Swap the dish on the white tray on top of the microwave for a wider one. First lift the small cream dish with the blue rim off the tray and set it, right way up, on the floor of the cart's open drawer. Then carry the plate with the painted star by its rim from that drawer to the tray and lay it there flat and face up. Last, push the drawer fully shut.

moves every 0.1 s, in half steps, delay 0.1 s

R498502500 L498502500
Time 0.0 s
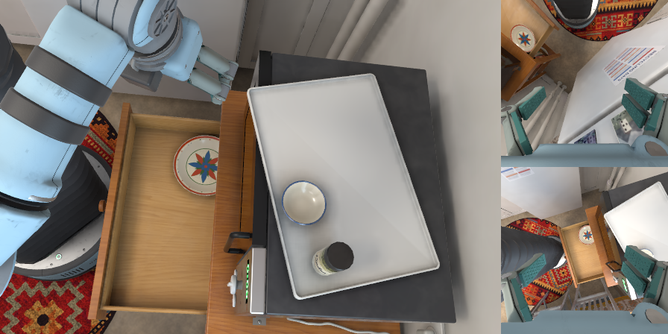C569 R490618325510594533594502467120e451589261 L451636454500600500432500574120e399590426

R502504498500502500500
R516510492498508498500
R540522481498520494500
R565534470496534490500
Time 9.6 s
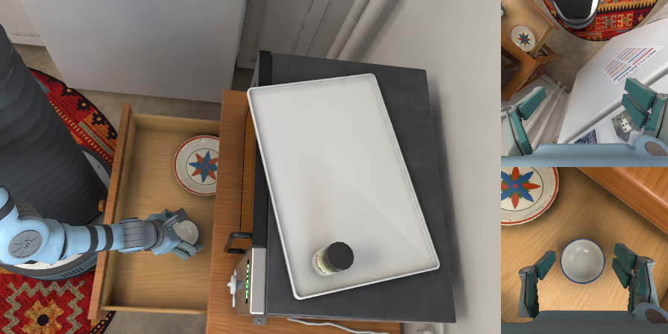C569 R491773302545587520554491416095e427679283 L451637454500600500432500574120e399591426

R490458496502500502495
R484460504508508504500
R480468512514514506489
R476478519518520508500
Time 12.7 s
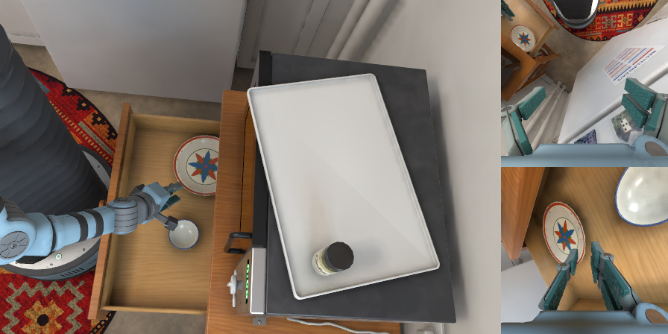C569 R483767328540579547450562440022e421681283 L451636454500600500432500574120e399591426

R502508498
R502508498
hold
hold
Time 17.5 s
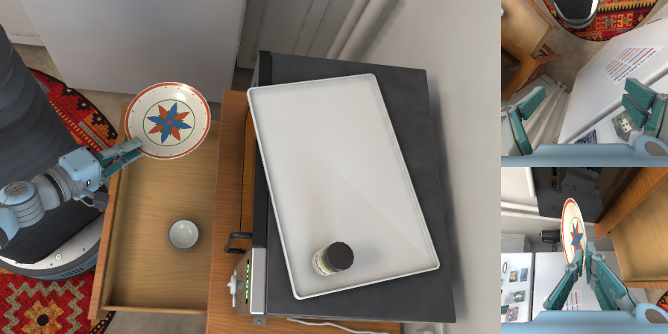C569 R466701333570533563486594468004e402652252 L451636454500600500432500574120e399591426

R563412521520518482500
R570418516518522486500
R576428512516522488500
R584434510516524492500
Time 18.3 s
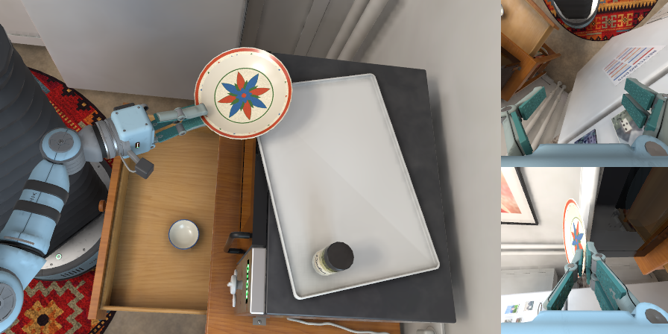C569 R500672337590516541488599489004e430653256 L451636454500600500432500574120e399591426

R592470484496530512500
R587478476492530514500
R581484470492528516500
R575488464492526518500
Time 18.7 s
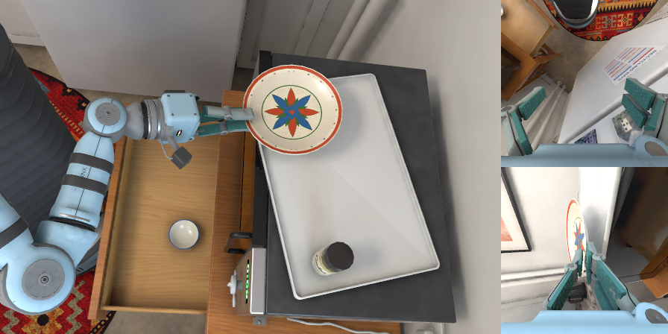C569 R520667333594528520474596489004e447651263 L451636454500600500432500574120e399591426

R569494460496526520500
R561496461501524522500
R557498463503522524500
R547506469505518522500
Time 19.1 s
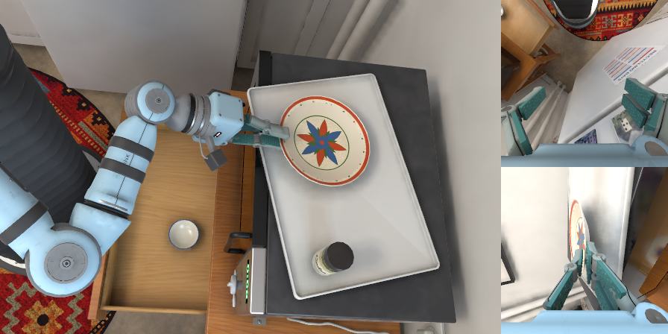C569 R533666326590543504458590493005e456648269 L451636454500600500432500574120e399591426

R534522479504512514500
R518532490502506506500
R510534496
R504526500500502498510
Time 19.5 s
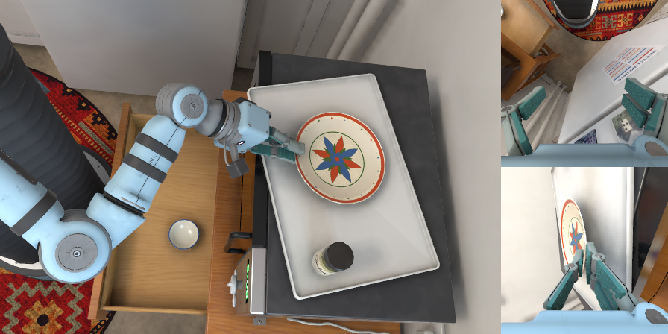C569 R540670321584554497446584499003e459651274 L451636454500600500432500574120e399591426

hold
R500504500500500500500
hold
hold
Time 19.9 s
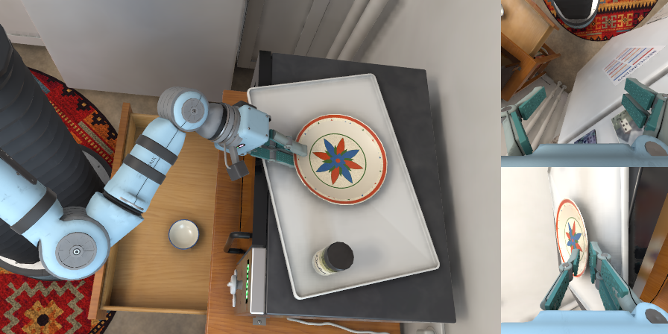C569 R541673321584554496446584499016e458654275 L451636454500600500432500574120e399591426

hold
hold
hold
R500498502
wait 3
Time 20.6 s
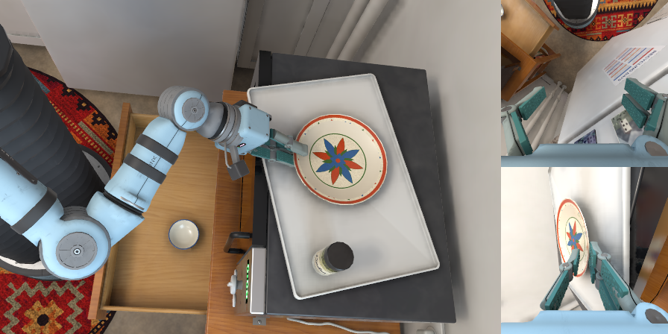C569 R541673321584554496446584499016e458653275 L451636454500600500432500574120e399591426

R490492500
R478480501
R460466501
R442458503498500498484
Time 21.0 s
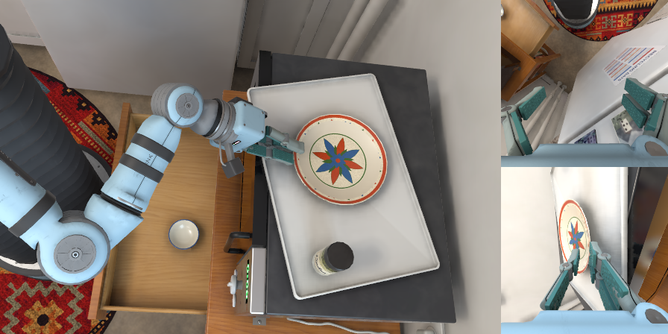C569 R538670321584554497446584499016e458651273 L451636454500600500432500574120e399591426

R424460510494496496500
R416476514488492496500
R424522514488488502500
R434570508490488512500
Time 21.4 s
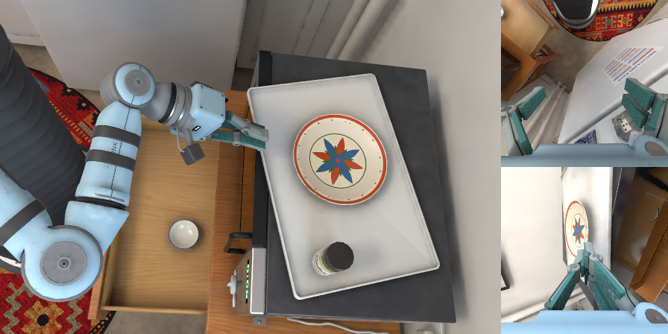C569 R521663324586550498450586492000e459640267 L451636454500600500432500574120e399591426

R438596501492490518500
R438602497492492518500
R434600496494492518500
R432594492494492518500
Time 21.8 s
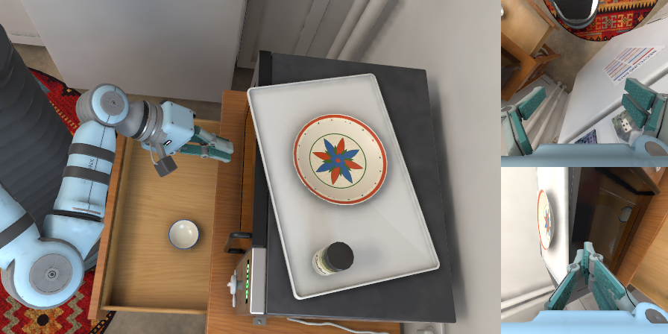C569 R508682324581559501442580483000e450651265 L451636454500600500432500574120e399591426

R428592486492494520500
R424590482492496518500
R423586480494496518500
R423582478494496518500
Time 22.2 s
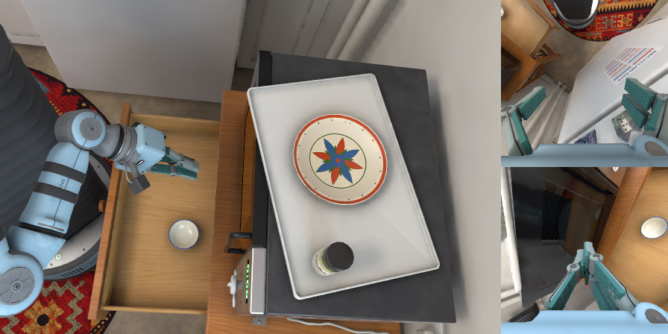C569 R493701320573568501434571477000e433662263 L451636454500600500432500574120e399591426

R421580476492498518500
R419578474492498518500
R417576472492496518500
R417574474492496516500
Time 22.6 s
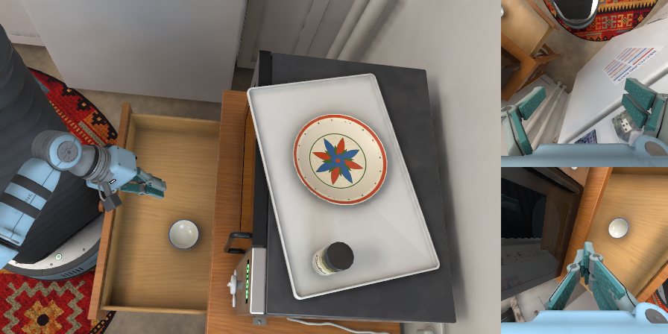C569 R476717315564577499426561472000e413667263 L451636454500600500432500574120e399591426

R413572474492496516500
R413570476492496518500
R409570476494494518500
R411568478494494518500
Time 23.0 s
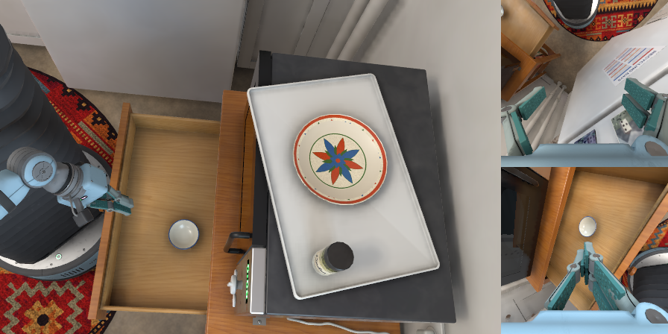C569 R458732309555583496421551466000e394667265 L451636454500600500432500574120e399591426

R409568480494492518500
R412572482494492518500
R418576484494490516500
R430582486492490518500
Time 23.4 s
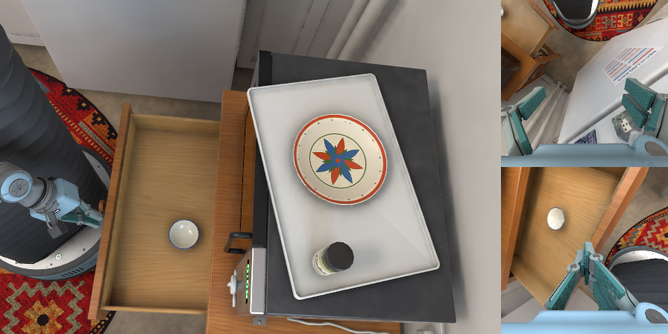C569 R439747305546589495418540459000e379665271 L451636454500600500432500574120e399591426

R460592485492488516500
R490596486492488514500
R506580486492492512500
R508554488494494510500
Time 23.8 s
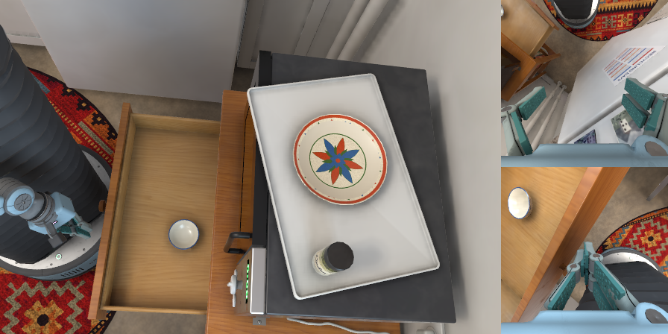C569 R432767302538592493418529450000e378670277 L451636454500600500432500574120e399591426

R506528492
hold
hold
hold
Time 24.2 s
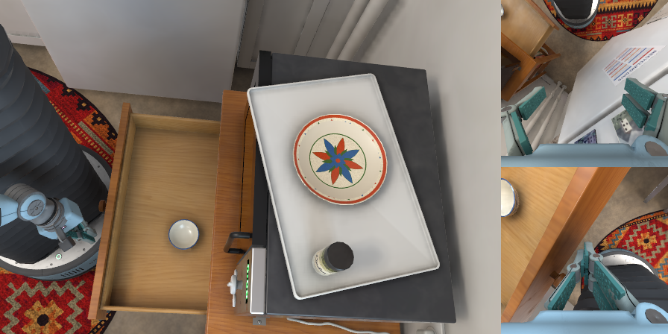C569 R433772301535593492419526448000e383674279 L451636454500600500432500574120e399591426

hold
hold
R500504502
hold
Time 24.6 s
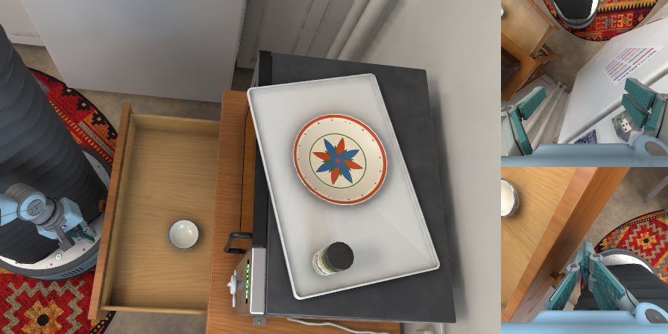C569 R433771301535593492419526448000e383674279 L451636454500600500432500574120e399591426

hold
R500504500
hold
hold
R512502500498500498500
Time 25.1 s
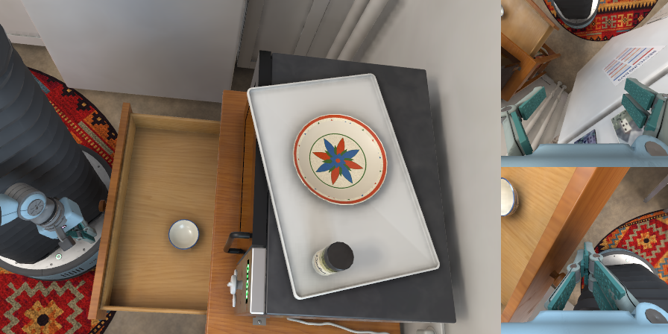C569 R433772301535593492418526448000e383674279 L451636454500600500432500574120e399591426

R524502497
R530502497498500498500
R532504497500500496500
R540504499500500496500
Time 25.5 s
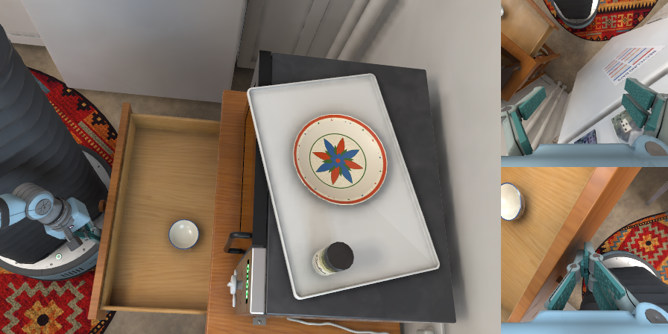C569 R438772301536593491419526448000e386675279 L451636454500600500432500574120e399591426

R550502499498500496500
R566502496498500494500
R580502496498500492500
R590502496498500490500
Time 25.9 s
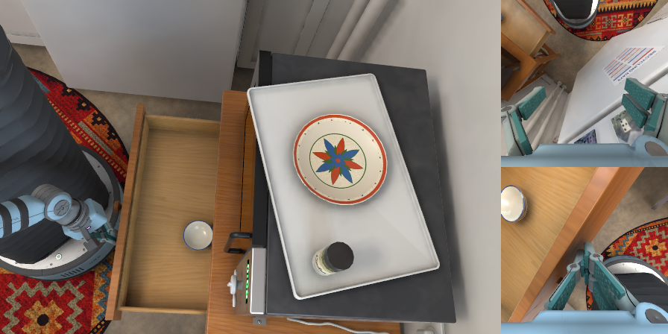C569 R450772300539591490420528448000e393678279 L451636454500600500432500574120e399591426

R592502498498500490500
R588500498498500490500
R588500496498500490500
R588500496498500490500
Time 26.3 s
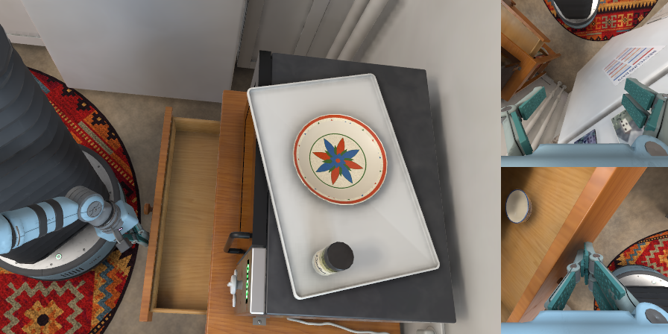C569 R469772300545589488421533447000e405681281 L451636454500600500432500574120e399591426

R590502496498500492500
R586502496498500492500
R586500498498500490500
R586500496498498490500
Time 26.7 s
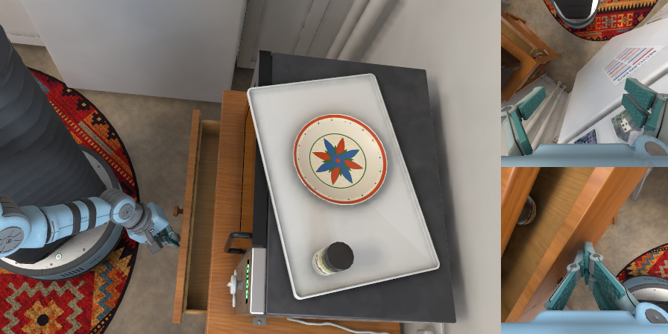C569 R487772299550586487423536447000e418682286 L451636454500600500432500574120e399591426

R582500496498500492500
R566502498498500494500
R552502499498500494500
R540502499
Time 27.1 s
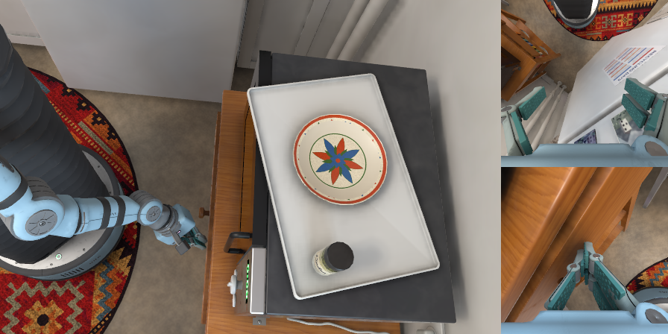C569 R503772298554583487426540446000e431682293 L451636454500600500432500574120e399591426

R528502499498500496500
R516504500
R506504500
hold
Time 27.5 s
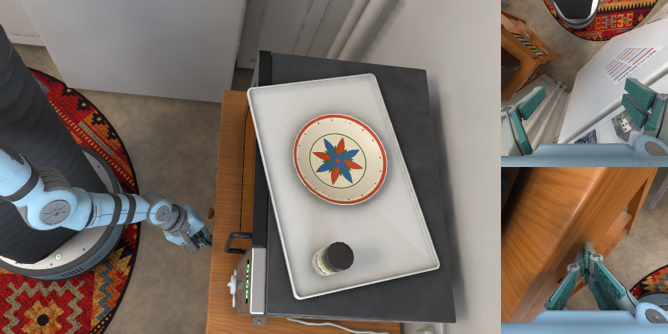C569 R508772298556582486427541446000e436682298 L451636454500600500432500574120e399591426

hold
R488504500500500500510
R468504501500500500527
R442500501
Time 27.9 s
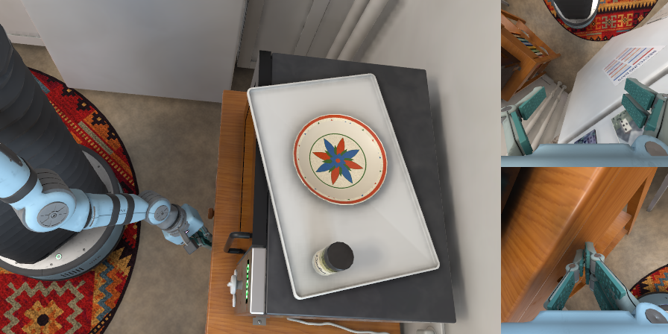C569 R506772298556582486426540446008e435682297 L451636454500600500432500574120e399591426

R426490502500500500540
R424474502500500500529
R432462502500500500535
R450466501
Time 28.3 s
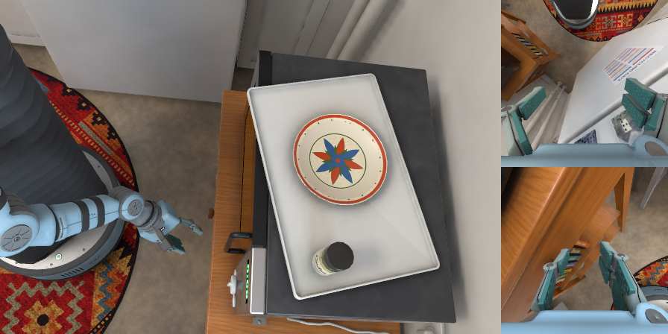C569 R492767299555582485426540446062e421682287 L451636454500600500432500574120e399591426

R468478501
R484492500
hold
R498502500
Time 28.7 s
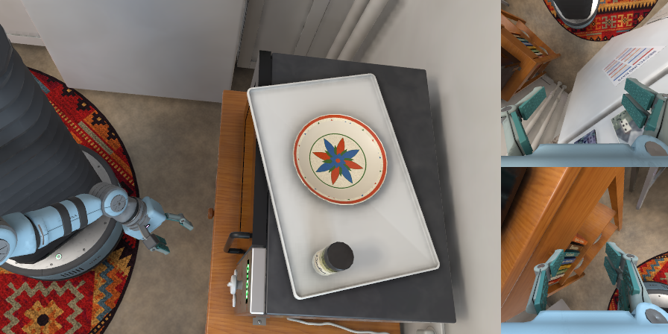C569 R486762299555582486426540446070e415680280 L451636454500600500432500574120e399591426

R498502500
hold
hold
hold
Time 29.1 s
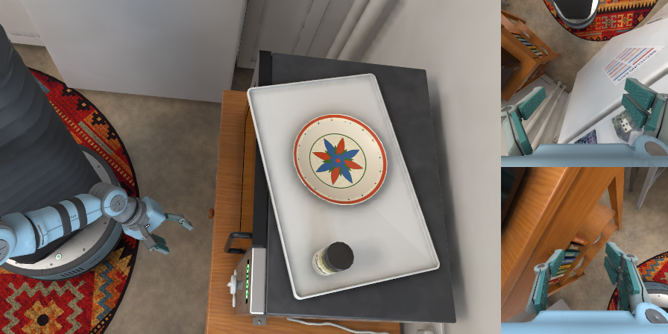C569 R486762299555582486426540446070e414680280 L451636454500600500432500574120e399591426

hold
hold
hold
hold
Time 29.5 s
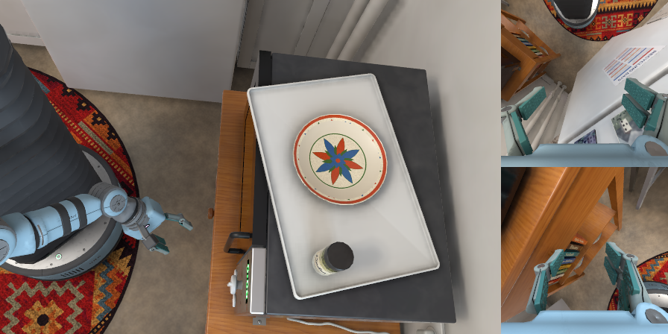C569 R486762299555582486426540446070e414680280 L451636454500600500432500574120e399591426

done
